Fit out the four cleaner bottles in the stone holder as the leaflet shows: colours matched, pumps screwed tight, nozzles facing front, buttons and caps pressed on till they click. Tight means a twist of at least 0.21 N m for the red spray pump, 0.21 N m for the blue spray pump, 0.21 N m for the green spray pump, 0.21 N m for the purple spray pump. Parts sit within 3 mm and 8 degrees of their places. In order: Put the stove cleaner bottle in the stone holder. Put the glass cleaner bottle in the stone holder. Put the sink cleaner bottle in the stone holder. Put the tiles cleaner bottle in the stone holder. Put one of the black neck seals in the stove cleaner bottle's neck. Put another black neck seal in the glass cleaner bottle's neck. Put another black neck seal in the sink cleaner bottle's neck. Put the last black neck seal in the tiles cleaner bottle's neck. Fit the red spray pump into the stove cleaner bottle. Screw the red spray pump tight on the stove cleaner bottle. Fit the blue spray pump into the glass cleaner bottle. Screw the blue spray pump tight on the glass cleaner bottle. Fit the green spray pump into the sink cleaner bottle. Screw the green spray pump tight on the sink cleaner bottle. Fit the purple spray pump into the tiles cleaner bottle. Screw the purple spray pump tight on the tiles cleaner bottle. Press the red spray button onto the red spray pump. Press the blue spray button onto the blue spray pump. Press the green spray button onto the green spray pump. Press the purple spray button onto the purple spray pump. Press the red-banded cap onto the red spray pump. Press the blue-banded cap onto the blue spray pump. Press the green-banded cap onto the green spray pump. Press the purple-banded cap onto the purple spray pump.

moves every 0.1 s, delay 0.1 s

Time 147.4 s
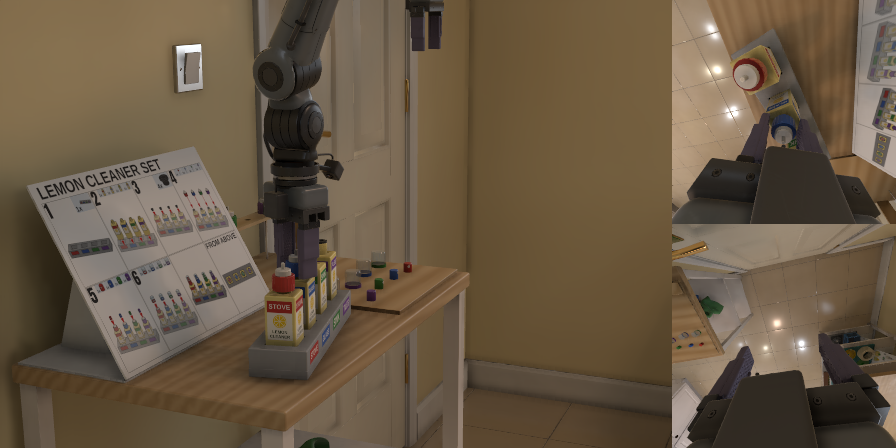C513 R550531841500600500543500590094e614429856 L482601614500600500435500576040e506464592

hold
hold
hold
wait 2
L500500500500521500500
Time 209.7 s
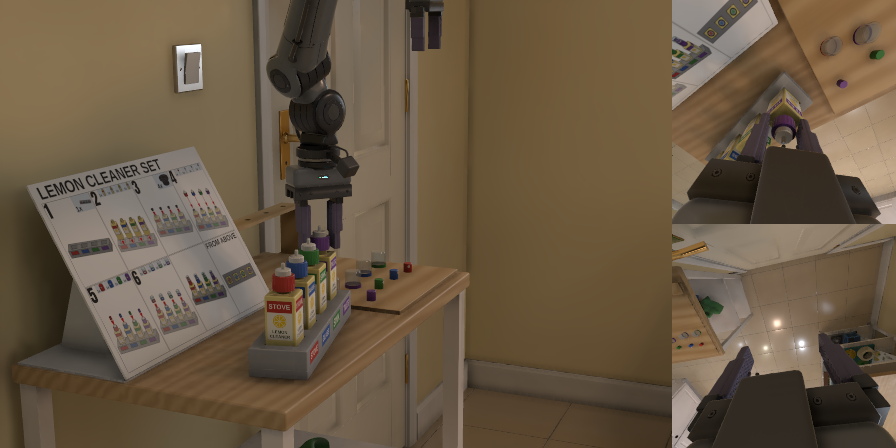C513 R550531841500600500543500590094e614429856 L490601651500600500584500553040e498475600

L500500500500447500500
L500500500500448500500
L500500500500448500500
L500500500500448500500e500500500
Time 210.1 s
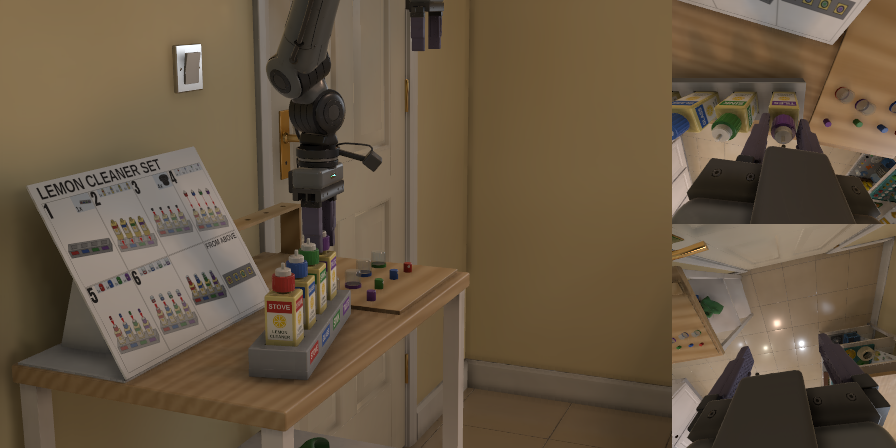C513 R550531841500600500543500590094e614429856 L490601651500600500510500599040e500476600

L500500500500451500500
L499499500500470500500
L500500500500490500500
hold
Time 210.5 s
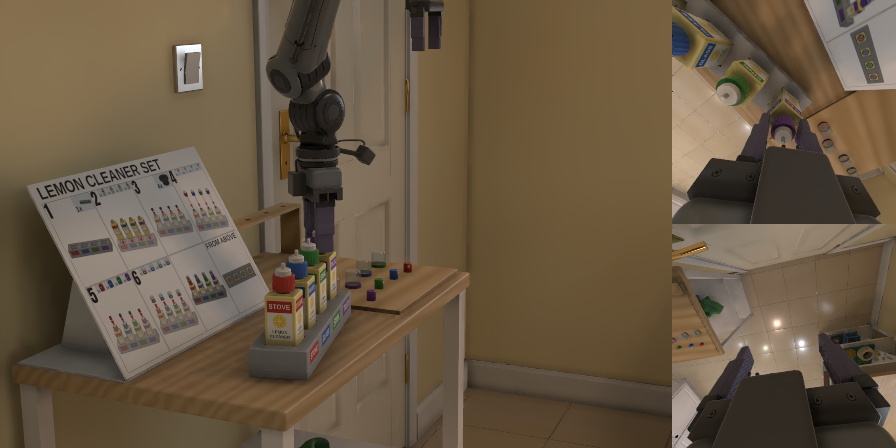C513 R550531841500600500543500590094e614429856 L490600651500600500464500593040e500476599

L500500500500500500473
hold
L500500500
hold
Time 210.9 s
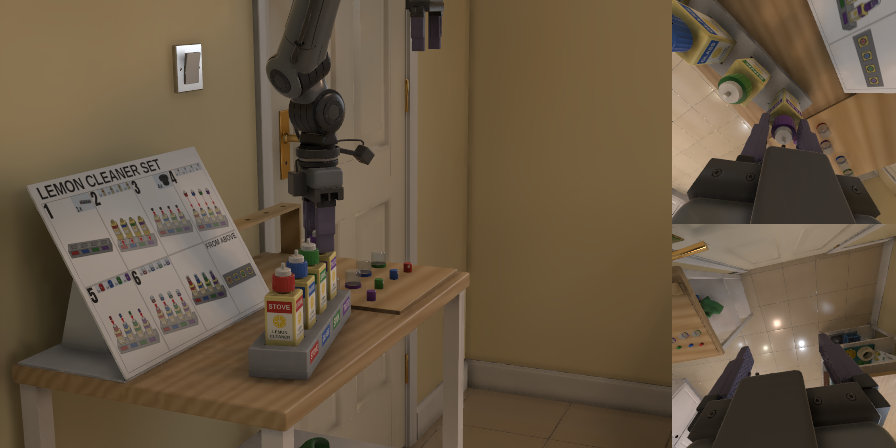C513 R550531841500600500543500590094e614429856 L490600651500600500464500593031e500476600

hold
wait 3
L500500500500522500500
L500500500500545500500
L500500500500552500500
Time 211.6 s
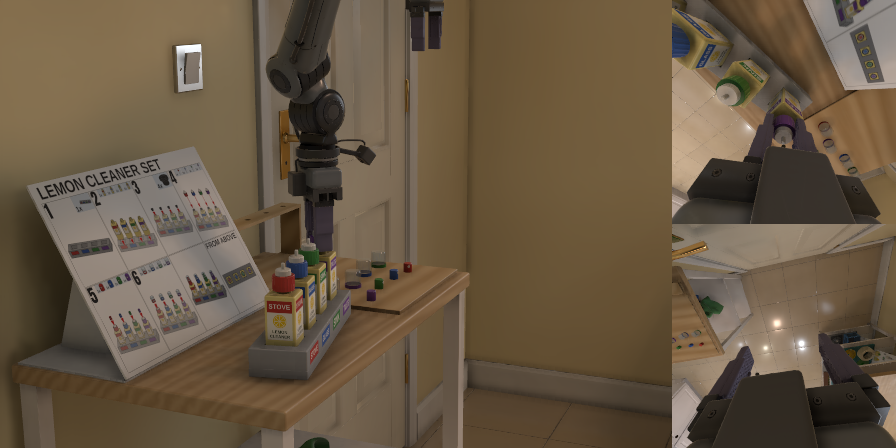C513 R550531841500600500543500590094e614429856 L490601651500600500496500600030e500476600

L500500500500552500500
L500500500500552500500
L500500500500552500500e495497503
L500500500500553500500
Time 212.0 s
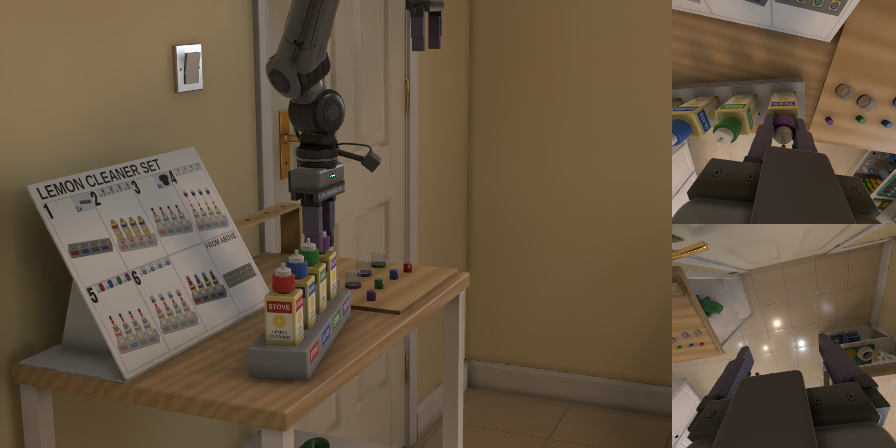C513 R550531841500600500543500590094e614429856 L490601651500600500569500573030e499475600

L500500500500553500500
L500500500500553500500
L500500500500552500500
L500500500500552500500
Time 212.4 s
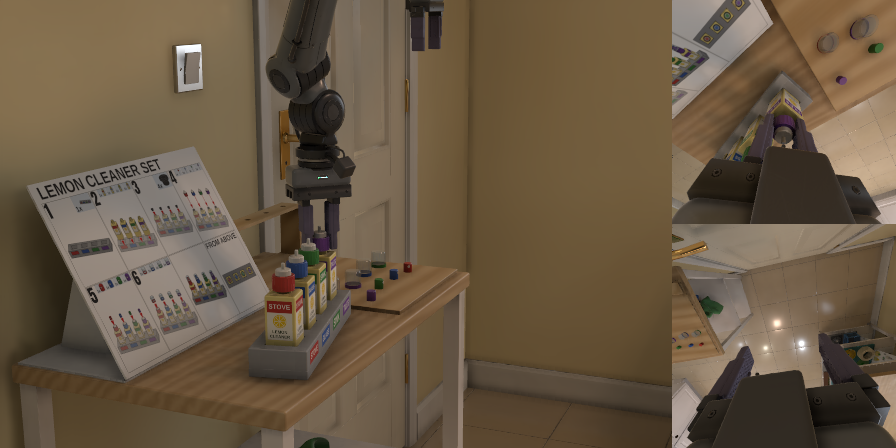C513 R550532841500600500543500590094e614429856 L490601651500600500599500510030e498475601

L500500500500552500500
L500500500500552500500e495497503
L500500500500553500500
L500500500500553500500
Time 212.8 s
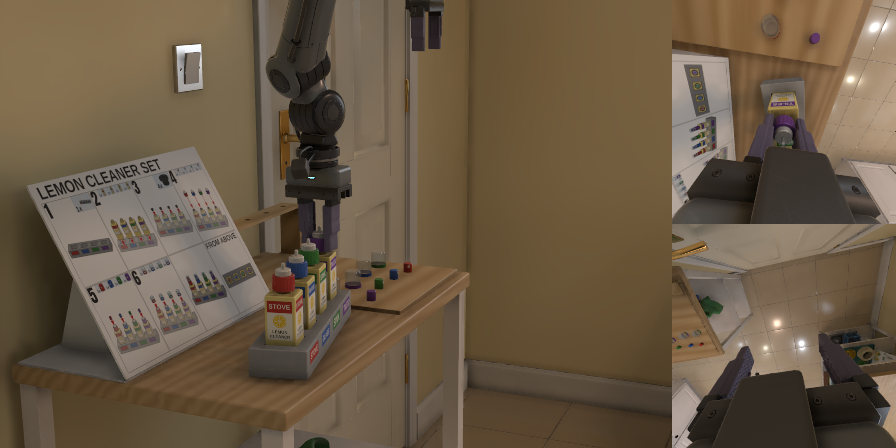C513 R550531841500600500543500590094e614429856 L490601651500600500577500436030e496474602

L500501500500553500500
L500501500500553500500
L500500500500552500500
L500500500500552500500e496498503
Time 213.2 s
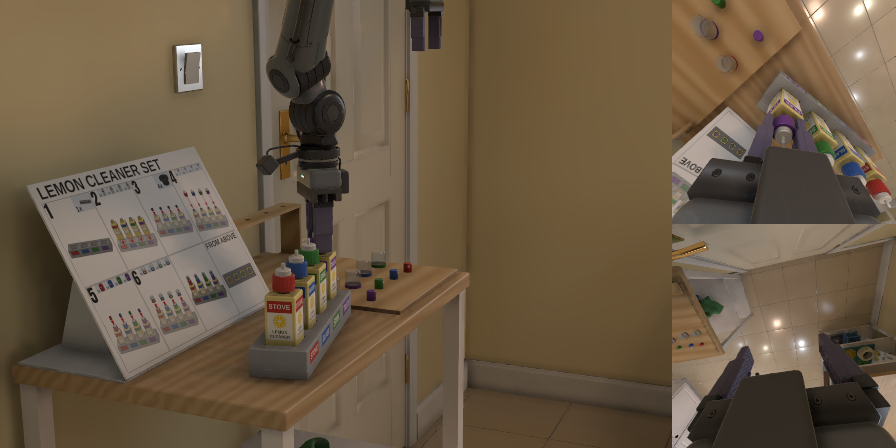C513 R550531841500600500543500590094e614429856 L490601651500600500507500400030e495473602

L500501500500553500500
L499501500500553500500
L500501500500552500500
L500501500500552500500e495497503
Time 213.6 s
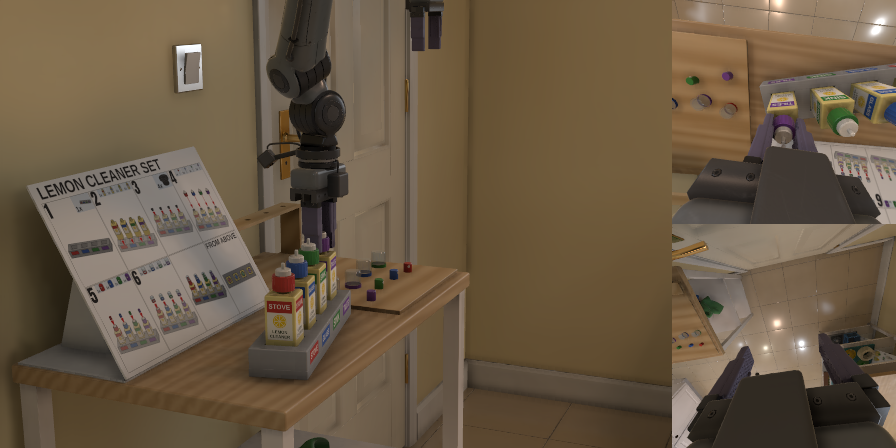C513 R550532841500600500543500590094e614429856 L490601651500600500426500433030e494472603

L500501500500553500500
L500500500500553500500
L500501500500552500500
L500501501500552500500
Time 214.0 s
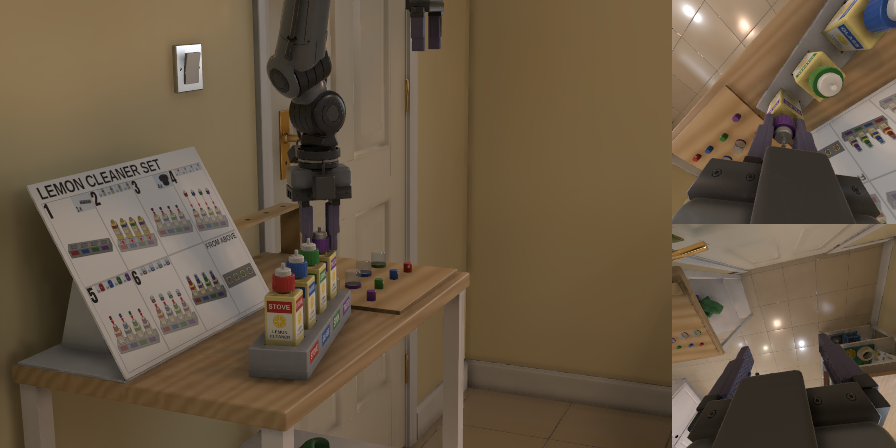C513 R550531841500600500543500590094e614429856 L490601651500600500400500506030e492471604

L500500501500549500500
L500500500500530500500e496497503
L500500500500511500500
hold
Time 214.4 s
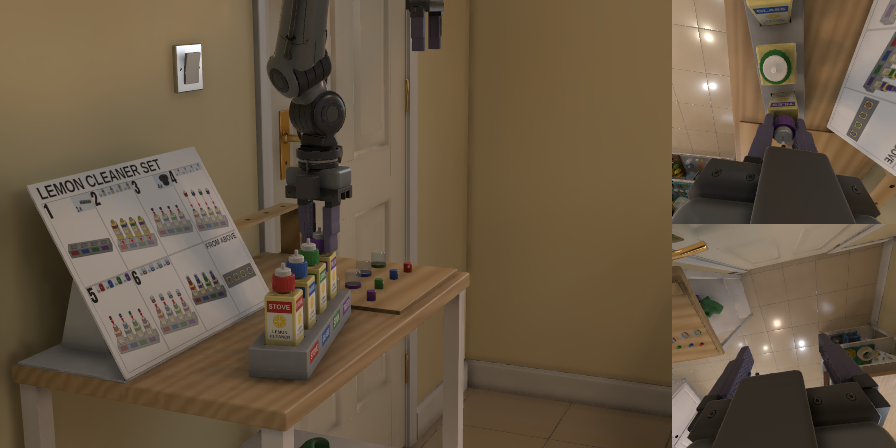C513 R550531841500600500543500590094e614428856 L490601651500600500414500551030e491470606

hold
L500500500500499500511
hold
L500500500500500500500
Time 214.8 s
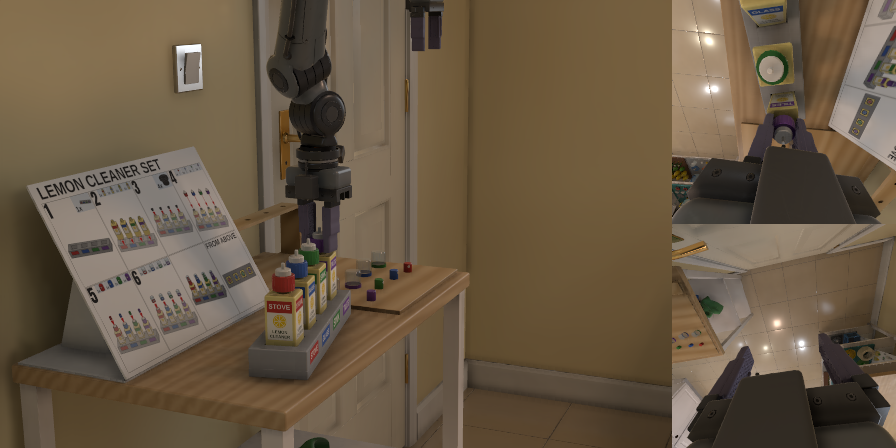C513 R550531841500600500543500590094e614428856 L490601651500600500414500551035e491471606

hold
L500500500500497500500
L500500500500478500500
L500500500500458500500
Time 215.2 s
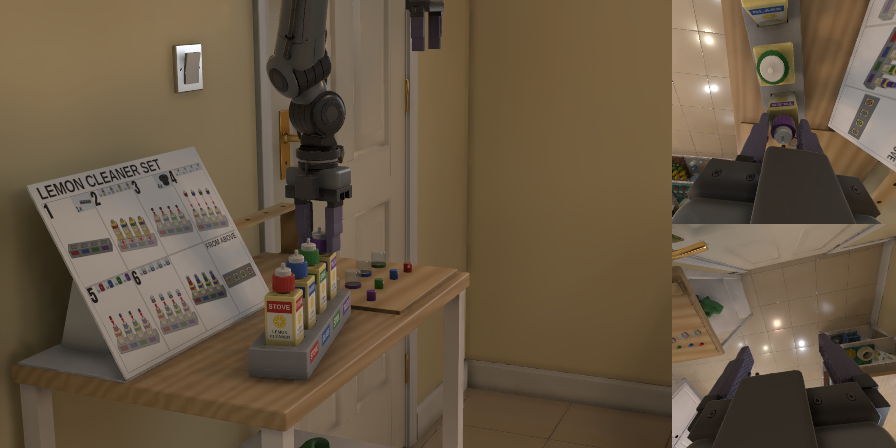C513 R550531841500600500543500590094e614428856 L490601651500600500408500538041e491471605

L500500500500449500500
L500500500500447500500
L500500500500447500500
L500500500500447500500
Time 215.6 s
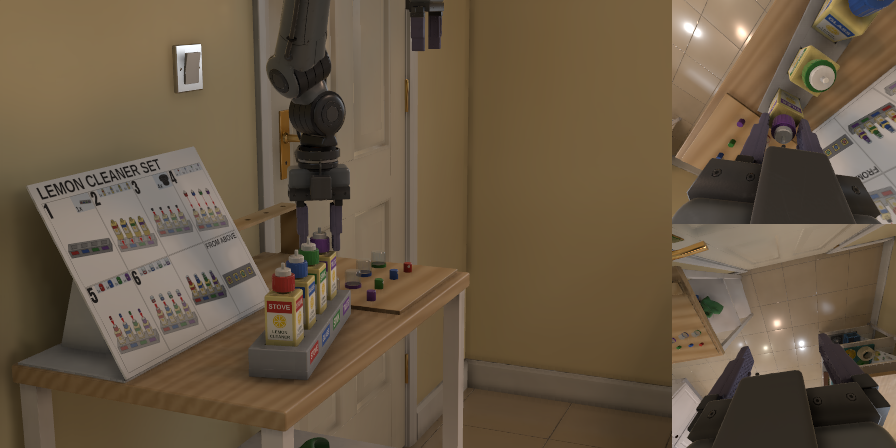C513 R550531841500600500543500590094e614428856 L490601651500600500408500461041e494472604

L500500500500448500500e501501499
L499500500500448500500
L499500501500448500500
L501500500500447500500
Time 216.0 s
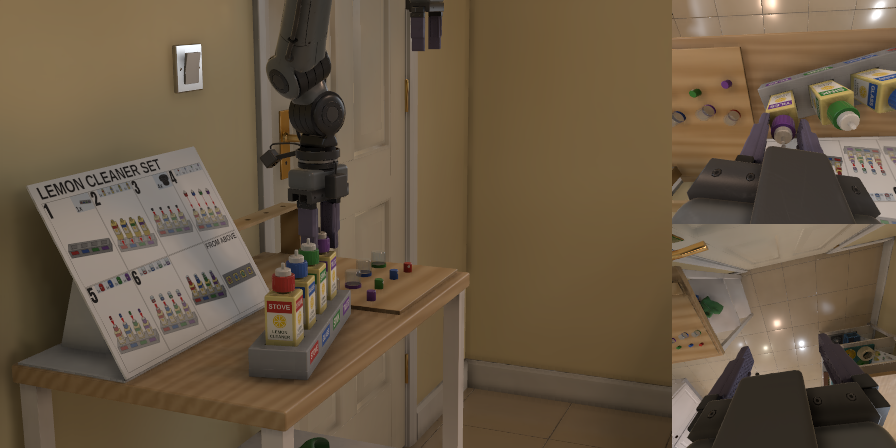C513 R550531841500600500543500590094e614429856 L490601651500600500464500407041e495473603

L501500500499447500500
L500500499499448500500
L499500500500448500500e501501500
L500500500500448500500
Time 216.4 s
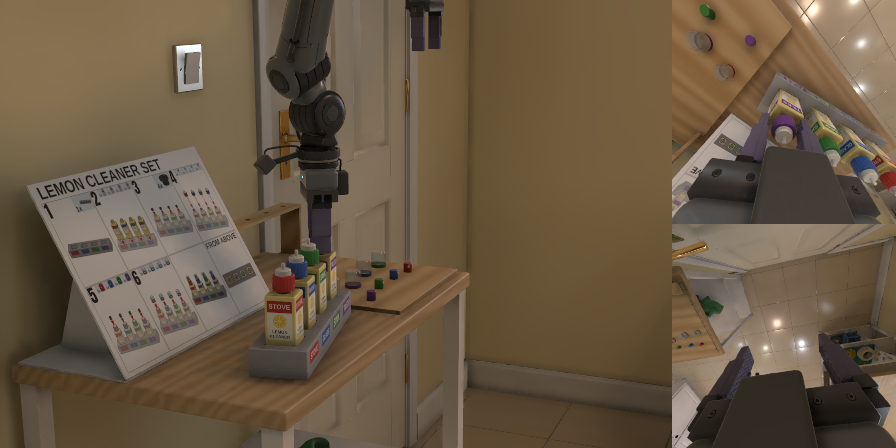C513 R550531841500600500543500590094e614429856 L490601651500600500542500409041e496474602

L499500501500448500500
L500501500500447500500
L500500499500447500500
L500500499500447500500
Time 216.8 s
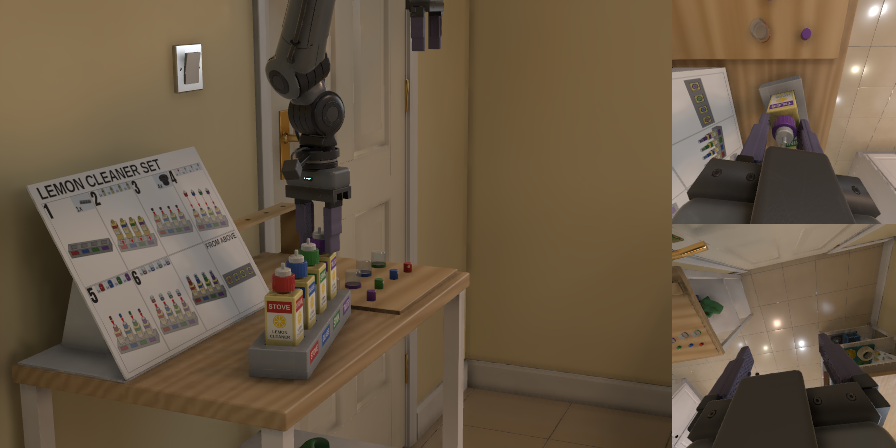C513 R550531841500600500543500590094e614429856 L490601651500600500595500467041e497475601

L500500500500448500500e501501500
L500500500500448500500
L500500501500448500500
L501500500500447499500
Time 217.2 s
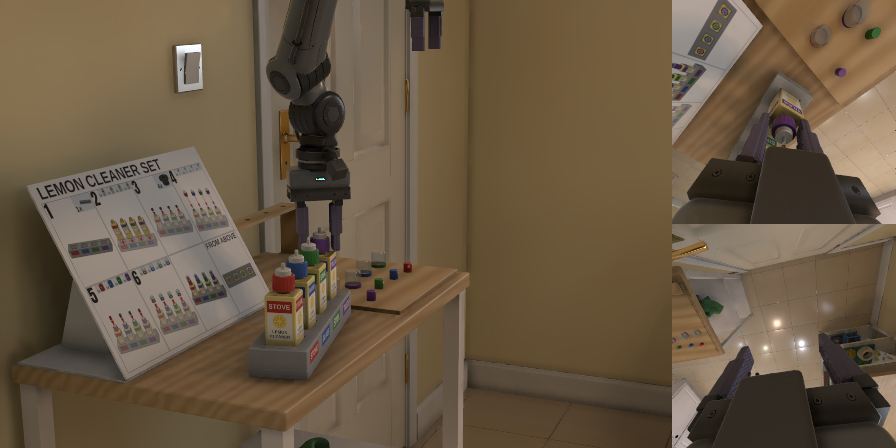C513 R550531841500600500543500590094e614429856 L490601651500600500589500545041e498475601

L500500500500447500500
L499500500500447500500
L500500500500448500500e500500500
L500500500500448500500
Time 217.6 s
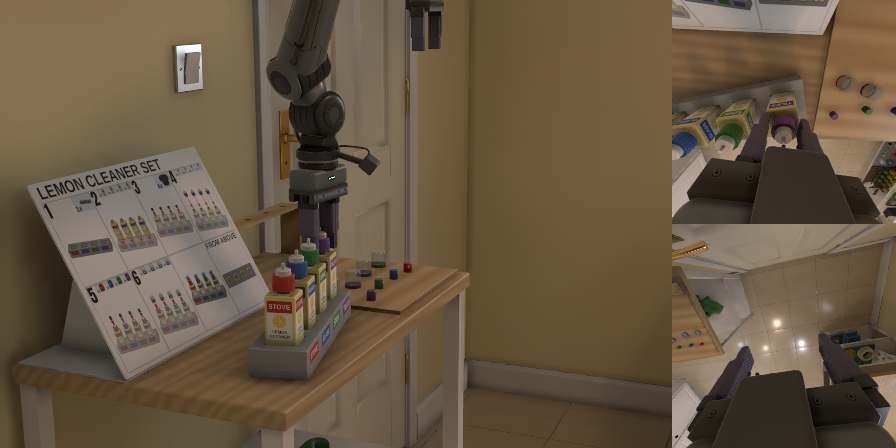C513 R550531841500600500543500590094e614429856 L490601651500600500538500592041e499476600

L499500501500447500500
L501500499500451500500
L500500500500470500500
L500500500
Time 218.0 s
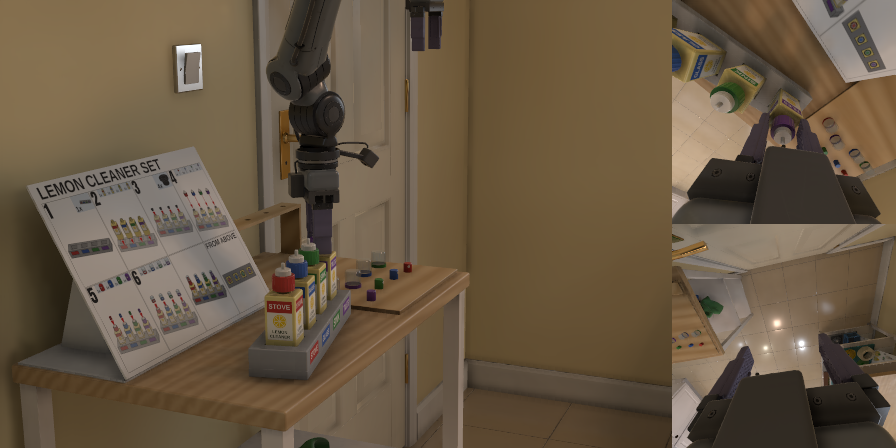C513 R550531841500600500543500590094e614429856 L490601651500600500467500594041e500477600

hold
L500500500500500500472
hold
hold
hold
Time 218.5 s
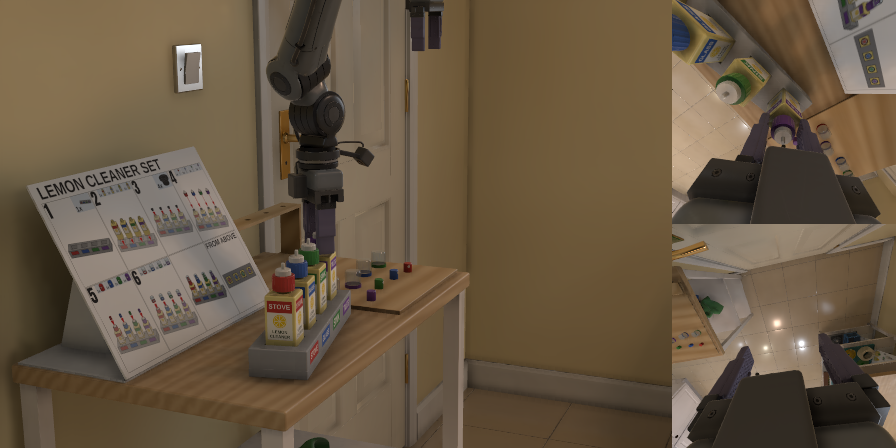C513 R550531841500600500543500590094e614429856 L490601651500600500463500593037e500477600

hold
hold
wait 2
L500500500500519500500
L500500500500539500500
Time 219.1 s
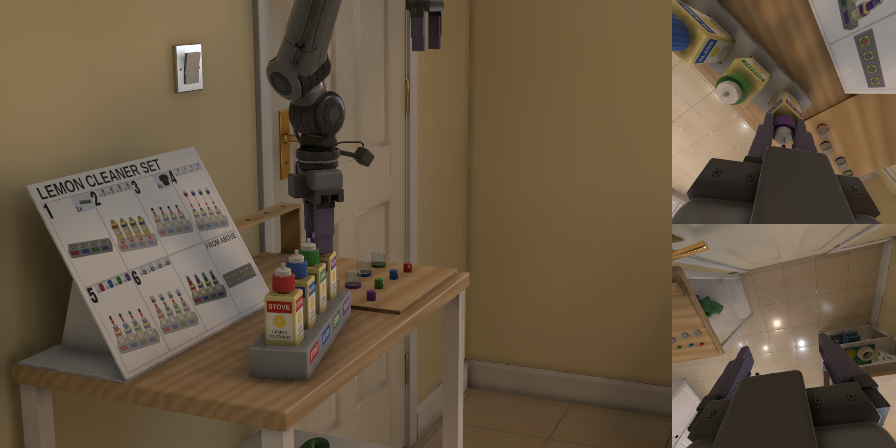C513 R550531841500600500543500590094e614429856 L490601651500600500474500597030e500477600

L500500500500545500500
L500500500500545500500
L500500500500545500500e495496502
L500500500500545500500
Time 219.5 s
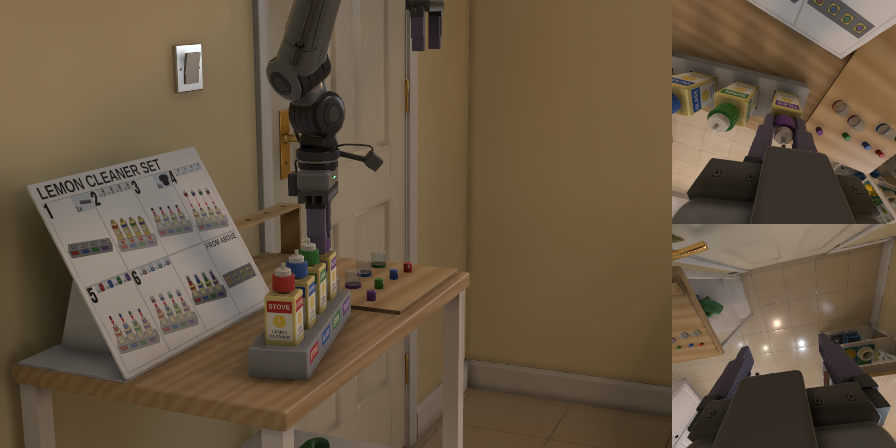C513 R550531841500600500543500590094e614429856 L490601651500600500534500594030e499476600

L500500500500545500500
L500500500500545500500
L500500500500545500500
L500500500500546500500
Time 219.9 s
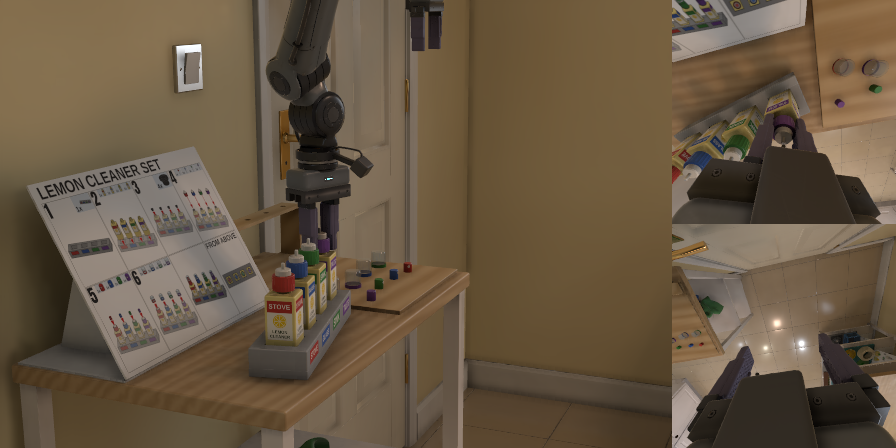C513 R550531841500600500543500590094e614429856 L490601651501600500586499551030e498475601

L500500500500546500500
L500500500500544500500
L500500500500539500500
L500500500500535500500e496497502
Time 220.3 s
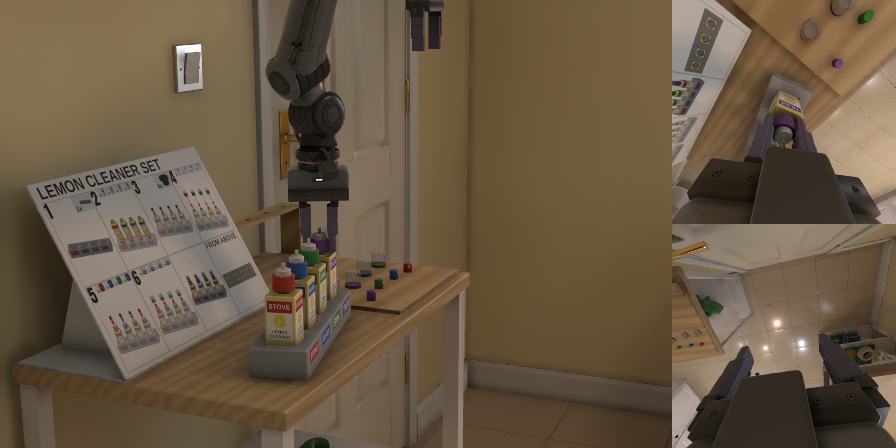C513 R550531841500600500543500590094e614429856 L490602651500600500598499480030e497475601

L500500500500533500500
L500500500500531500500
L500500500500520500500
hold
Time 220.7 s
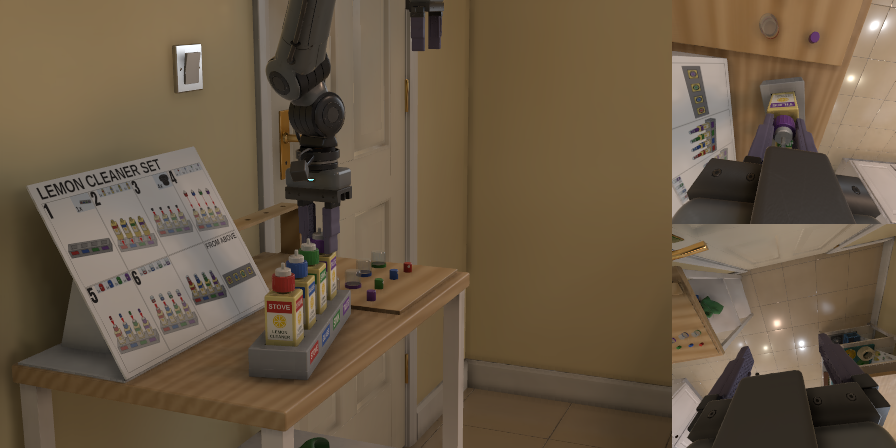C513 R550532841500600500543500590094e614428856 L490602651500600500582500443030e496475602

hold
L500500500500502500511
hold
hold
hold
